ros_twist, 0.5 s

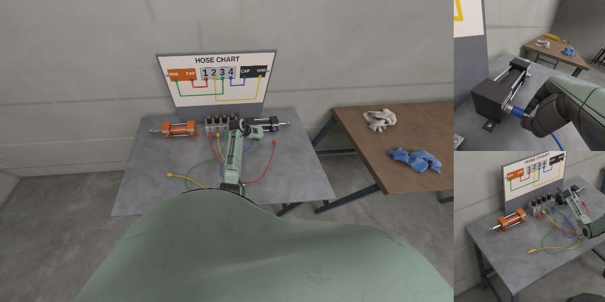R 616 -395 52, 33 -9 -94, -27 -96 0, 0, tips 21 43 148, 22 71 151, 8 54 76, -13 52 67. Base. Head -20 57. Camera 96 -24 831, 50 -19 -84, -35 -94 0

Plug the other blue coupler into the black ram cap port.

twist: {linear: {x: -0.001, y: 0.000, z: 0.000}, angular: {x: 0.00, y: 0.00, z: 0.00}}
gripper: {position: 0.017}
thumb: {thumb_x: -0.001, thumb_y: -0.029, thumb_z: 0.001}
index: {index_x: -0.004, index_y: 0.027, index_z: -0.001}
middle: {middle_x: 0.000, middle_y: -0.002, middle_z: 0.016}
ring: {ring_x: 0.000, ring_y: -0.007, ring_z: 0.017}
cmd_vel: {linear: {x: 0.000, y: 0.000}, angular: {z: 0.000}}
head: {pan: 0.00, tilt: 0.00}
